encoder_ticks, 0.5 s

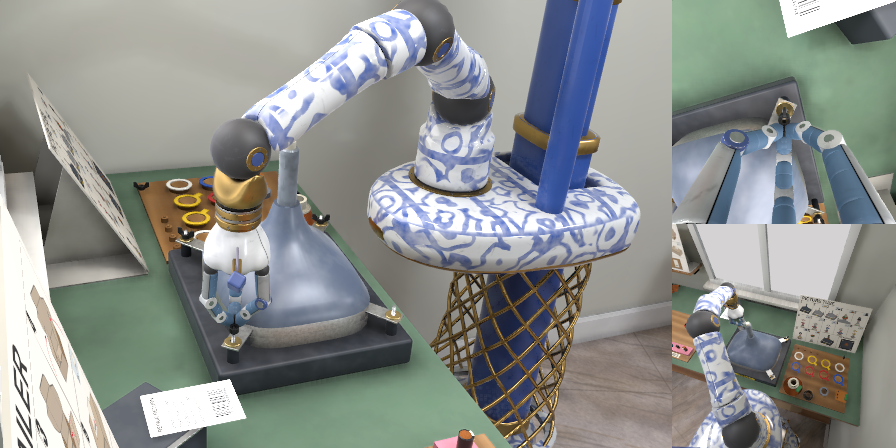R joints -45 55 -28 67 22 65 65, 566 292 101, 0 -4 -100, 69 -72 3, 0, tips 0 -8 145, 7 4 145, -5 3 145. Torso joints 495. Base. Camera 819 1152 711, -37 -81 -46, -92 38 8
1531,2672,1734,2807,2302,2784,2785,0,0,-8,145,7,4,145,-5,3,145,495,0,0,2048

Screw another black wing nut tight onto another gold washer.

1534,2683,1737,2803,2304,2778,2785,0,0,2,141,-4,-7,136,2,0,141,495,0,0,2048
